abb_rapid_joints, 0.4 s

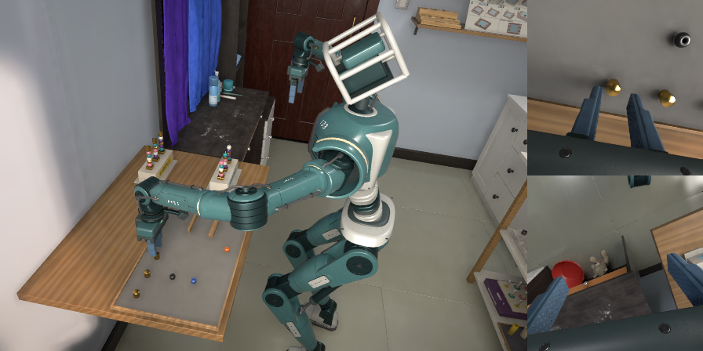R joints 123 72 -86 125 -60 112 -121, 302 -291 300, 0 0 -100, 0 100 0, 110. L joints 100 66 -116 80 97 -75 23, 479 462 53, -1 0 -100, -19 98 0, 28. Torso joints 329. Base. Camera -13 1121 883, 23 -79 -57, -94 -34 10
T_ROB_R: MoveAbsJ [122.7,72.1,-86.3,124.7,-60.0,111.8,-121.1], vmax, fine, tool0;
T_ROB_R: g_MoveTo 110.0;
T_ROB_L: MoveAbsJ [100.2,65.6,-116.3,79.9,97.4,-74.5,22.9], vmax, fine, tool0;
T_ROB_L: g_MoveTo 28.4;
Set_torso [329.1];
Set_base [0.0,0.0,0.0];

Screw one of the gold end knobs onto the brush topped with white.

T_ROB_R: MoveAbsJ [122.7,72.1,-86.3,124.6,-60.1,111.8,-121.1], vmax, fine, tool0;
T_ROB_L: MoveAbsJ [99.0,65.2,-116.3,79.6,97.2,-73.3,23.2], vmax, fine, tool0;
